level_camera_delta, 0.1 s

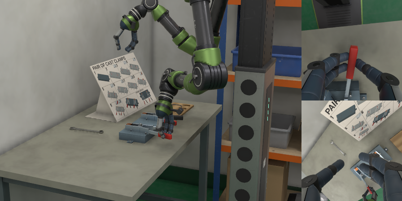R -125 381 2192, -26 97 1, 87 23 44, 27, tips 0 -23 146, 12 22 146, -12 21 146. L 60 696 1889, 4 100 4, -55 5 -83, 8, tips 0 13 144, 12 -12 147, -12 -13 146. Base. Camera 1549, 0 28 96, 100 0 0

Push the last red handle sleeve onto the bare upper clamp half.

R500500500500500500499t500500500i500500500m500499500 L476500517500500500492t500480491i500517492m500516494 B500500500
